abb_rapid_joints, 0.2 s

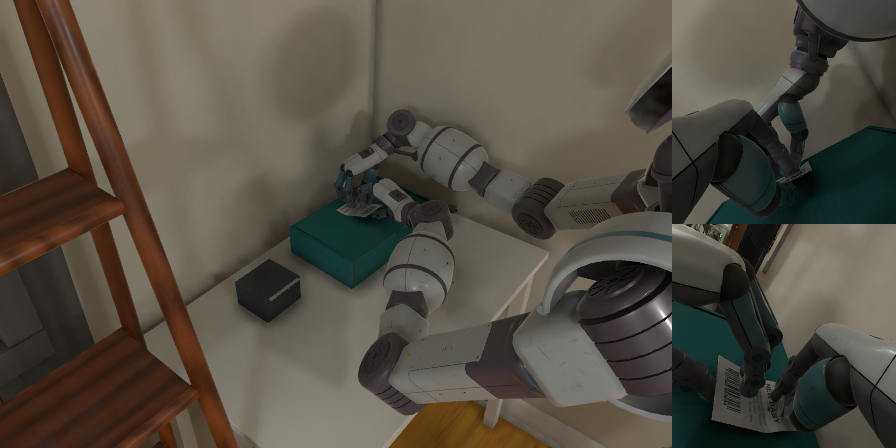R joints 66 22 -11 59 71 -79 -66, 888 -251 111, 12 23 -96, 42 87 26, 0, tips 20 54 151, 31 63 154, 6 62 153. L joints 63 3 -68 84 -34 -63 80, 806 -246 124, 67 -12 -74, -74 3 -67, 16, tips 21 -40 153, 29 -76 155, 6 -76 154. Torso joints 497. Base. Camera 7 776 999, 55 -60 -58, -74 -67 -1
T_ROB_R: MoveAbsJ [65.6,21.6,-11.0,59.2,70.7,-79.2,-65.6], vmax, fine, tool0;
T_ROB_R: g_MoveTo 0.0;
T_ROB_R: Set_thumb [20.0,53.6,150.9];
T_ROB_R: Set_index [31.3,63.3,154.0];
T_ROB_R: Set_middle [5.9,62.3,153.3];
T_ROB_L: MoveAbsJ [62.7,3.0,-67.9,83.6,-34.3,-62.9,80.1], vmax, fine, tool0;
T_ROB_L: g_MoveTo 15.9;
T_ROB_L: Set_thumb [21.1,-39.9,153.2];
T_ROB_L: Set_index [29.4,-76.3,154.9];
T_ROB_L: Set_middle [5.6,-76.1,154.4];
Set_torso [496.7];
Set_base [0.0,0.0,0.0];

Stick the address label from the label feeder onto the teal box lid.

T_ROB_R: MoveAbsJ [65.6,21.5,-11.0,58.8,70.6,-79.1,-65.8], vmax, fine, tool0;
T_ROB_R: Set_thumb [21.5,60.5,148.0];
T_ROB_R: Set_index [30.3,56.8,151.5];
T_ROB_R: Set_middle [5.9,59.9,152.4];
T_ROB_L: MoveAbsJ [62.8,3.0,-67.9,83.6,-34.3,-62.9,80.1], vmax, fine, tool0;
T_ROB_L: g_MoveTo 15.4;
T_ROB_L: Set_thumb [21.3,-40.6,153.2];
T_ROB_L: Set_index [29.4,-76.4,154.8];
T_ROB_L: Set_middle [5.6,-76.1,154.1];
